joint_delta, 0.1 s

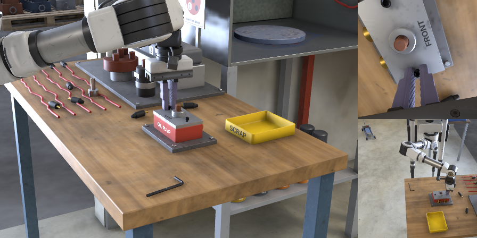R joints 46 109 -96 109 -74 79 159, 708 73 73, 1 0 -100, -99 13 -1, 9. Torso joints 583. Base. Camera 111 -1075 528, 45 82 -36, 88 -48 1

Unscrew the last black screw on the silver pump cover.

R502484512500489514314491
